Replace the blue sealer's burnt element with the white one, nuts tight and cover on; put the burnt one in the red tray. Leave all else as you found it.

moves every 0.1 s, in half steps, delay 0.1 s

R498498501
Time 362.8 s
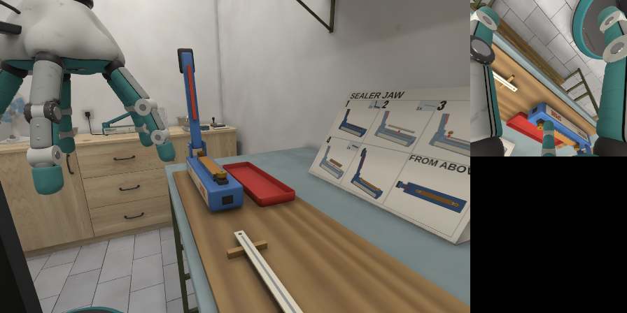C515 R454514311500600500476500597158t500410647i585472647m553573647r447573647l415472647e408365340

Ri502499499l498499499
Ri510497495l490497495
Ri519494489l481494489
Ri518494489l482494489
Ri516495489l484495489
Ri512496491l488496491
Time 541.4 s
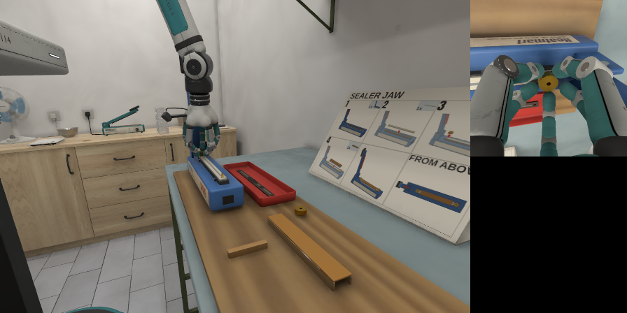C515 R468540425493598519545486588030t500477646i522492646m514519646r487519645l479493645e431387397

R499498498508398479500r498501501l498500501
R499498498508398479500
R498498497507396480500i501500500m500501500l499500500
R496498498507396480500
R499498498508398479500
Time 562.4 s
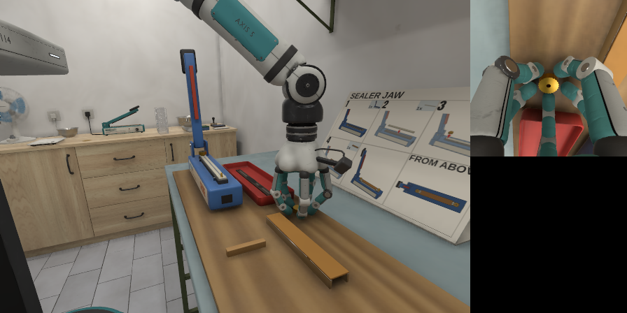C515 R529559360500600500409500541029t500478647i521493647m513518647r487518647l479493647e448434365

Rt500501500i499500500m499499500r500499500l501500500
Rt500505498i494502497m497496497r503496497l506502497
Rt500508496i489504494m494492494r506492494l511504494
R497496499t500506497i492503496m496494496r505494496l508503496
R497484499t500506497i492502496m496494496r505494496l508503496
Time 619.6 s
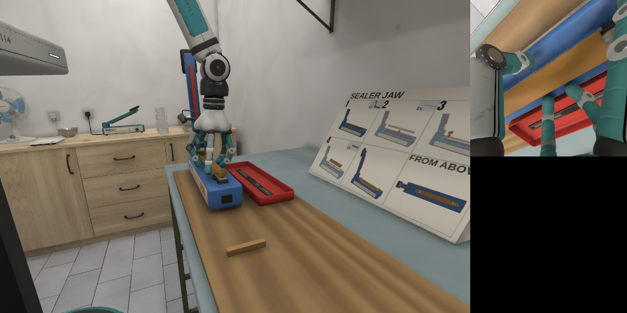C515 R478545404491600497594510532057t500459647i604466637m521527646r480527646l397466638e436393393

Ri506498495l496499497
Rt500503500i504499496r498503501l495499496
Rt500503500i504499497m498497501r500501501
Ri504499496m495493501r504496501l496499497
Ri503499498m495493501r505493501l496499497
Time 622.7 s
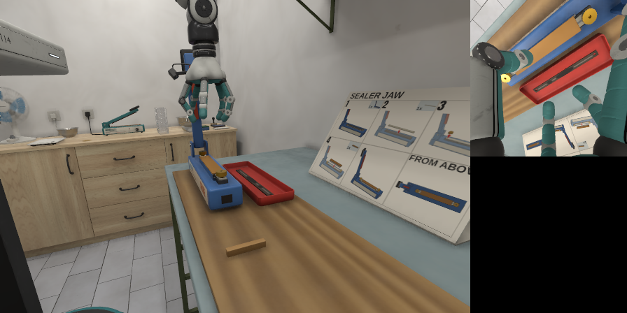C515 R478513404500600500595500532068t500457646i610464632m524534647r475535647l387464629e418369388

hold
hold
hold
hold
hold
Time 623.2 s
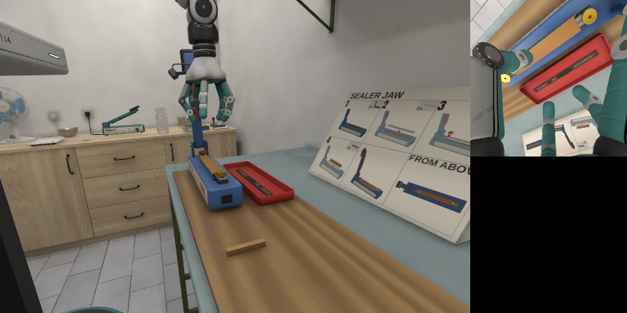C515 R478513404500600500595500532068t500457646i611464631m524534647r475535647l387464629e418369388

done
